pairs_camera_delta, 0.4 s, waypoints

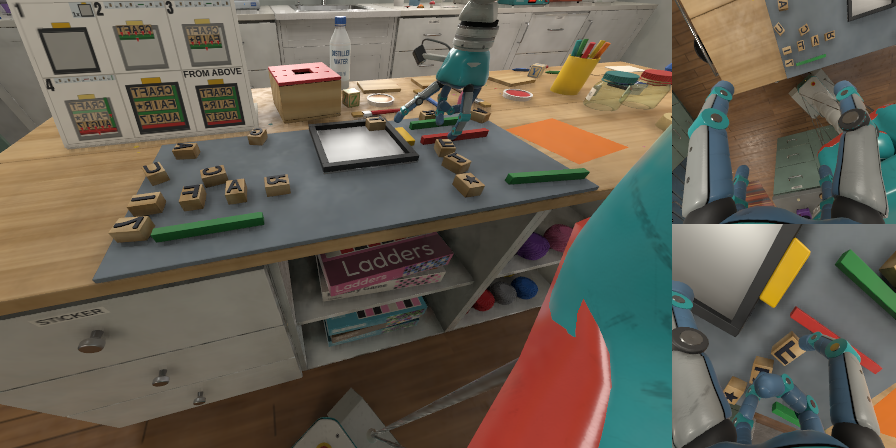R 217 -195 488, -1 71 70, 100 -3 4, 68, tips 0 -98 105, 30 0 124, 0 -17 79, -33 0 123. L -321 -317 -59, 0 71 70, 74 -47 47, 126, tips 0 73 123, 73 0 123, 0 -73 123, -73 0 123. Base. Head -42 45. Camera 274, 0 -71 -71

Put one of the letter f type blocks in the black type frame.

R: position x=+3 y=+2 z=-1 rotation rx=-0.1 ry=+1.7 rz=+1.5 grip=+1 thumb thumb_x=+0 thumb_y=+1 thumb_z=+0 index index_x=-1 index_y=+0 index_z=+0 middle middle_x=+0 middle_y=+0 middle_z=+1 ring ring_x=+0 ring_y=+0 ring_z=+1 | L: position x=+0 y=+0 z=+0 rotation rx=+0.3 ry=+0.0 rz=+0.2 | base forward=+0 left=+0 turn_left=+0.0
